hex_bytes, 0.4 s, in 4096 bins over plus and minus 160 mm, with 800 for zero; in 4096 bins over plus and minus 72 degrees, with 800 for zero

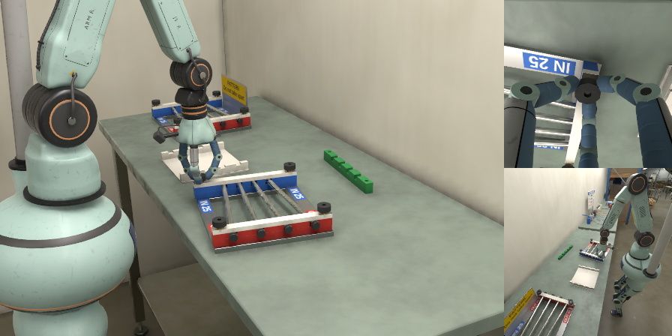R -147 557 1374, 1 100 0, 9 0 100, 23, tips 0 -20 145, 16 10 145, -16 11 146. Base. Camera 623, -1 37 93, 100 4 0

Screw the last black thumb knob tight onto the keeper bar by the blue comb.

7FC804804802803D71F158008008008008008007ED7F07FF800800800
